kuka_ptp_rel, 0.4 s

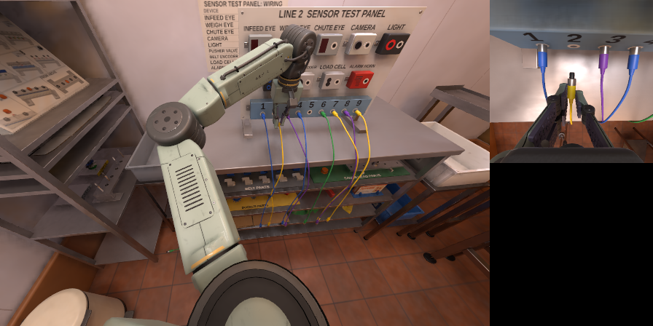R joints -42 107 72 86 -97 -103 -62, 792 -18 994, 17 4 -98, 26 -96 1, 13. Torso joints 582. Base. Head 10 45. Camera 236 14 1314, 70 12 -71, 17 -99 0

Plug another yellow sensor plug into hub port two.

PTP_REL {A1 0.97, A2 -0.09, A3 0.43, A4 -2.12, A5 0.66, A6 0.03, A7 1.31}
GRIP(0.0)
